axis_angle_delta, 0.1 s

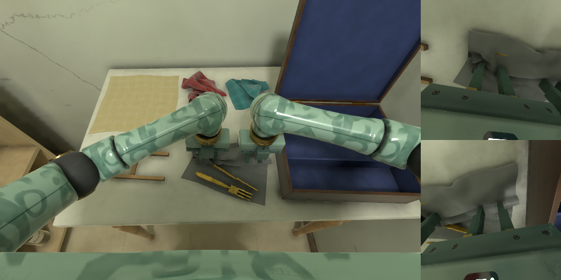R 406 -129 24, -1 0 -100, -1 -100 0, 27. L 413 8 21, 0 0 -100, -1 -100 0, 27. Base. Head 0 58. Camera 132 0 566, 53 0 -85, 0 -100 0

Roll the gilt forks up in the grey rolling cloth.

right position: 0.0 0.0 -0.4
left position: 0.1 0.0 -0.5; rotation: 0.70 -0.60 0.39 0.1
base: 0.0 0.0 0.0
